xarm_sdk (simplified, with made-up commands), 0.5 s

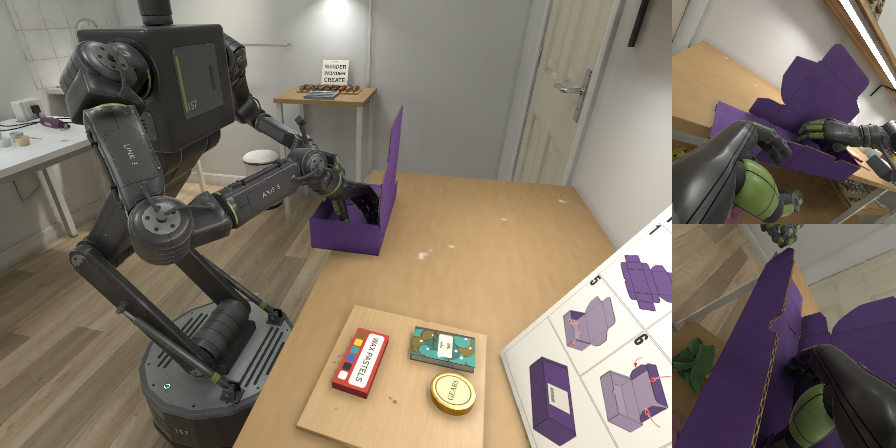R 481 -35 795, 43 -6 -90, 23 97 4, 81, tips 10 -2 124, 18 94 125, 4 94 125, -13 94 122, -28 96 107. L 326 161 833, 10 -97 -23, -99 -9 -7, 42, tips 15 -18 124, 24 -76 126, 6 -75 125, -10 -40 66, -22 -39 59. Base. Camera 636 -812 1241, -24 84 -48, 97 26 -1
right.set_servo_cartesian([480.9, -35.2, 795.4, 177.5, 25.5, 165.6])
right.set_gripper_position(716)
right.move_thumb(9.6, -2.1, 123.8)
right.move_index(17.9, 94.0, 124.7)
right.move_middle(3.6, 93.5, 125.3)
right.move_ring(-12.5, 94.1, 122.1)
right.move_little(-27.7, 95.9, 106.7)
left.set_servo_cartesian([326.5, 161.3, 832.8, -162.6, -76.0, -101.7])
left.set_gripper_position(373)
left.move_thumb(14.8, -18.3, 124.3)
left.move_index(23.7, -75.6, 125.9)
left.move_middle(5.8, -75.4, 124.9)
left.move_ring(-9.6, -40.2, 66.3)
left.move_little(-21.7, -39.2, 59.4)
base.move(0.0, 0.0, 0.0)

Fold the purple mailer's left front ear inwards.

right.set_servo_cartesian([480.0, -37.2, 782.4, 178.2, 24.5, 166.1])
right.set_gripper_position(696)
right.move_thumb(14.6, 0.9, 124.6)
right.move_index(21.4, 93.9, 125.7)
right.move_middle(3.6, 93.7, 125.3)
right.move_ring(-12.5, 94.4, 122.1)
right.move_little(-27.7, 95.6, 107.0)
left.set_servo_cartesian([386.1, 133.7, 832.4, -162.5, -76.0, -103.6])
left.set_gripper_position(375)
left.move_thumb(14.6, -18.9, 124.4)
left.move_index(24.2, -74.8, 126.1)
left.move_middle(6.9, -75.7, 125.7)
left.move_ring(-9.6, -40.1, 66.3)
left.move_little(-21.5, -39.2, 59.5)
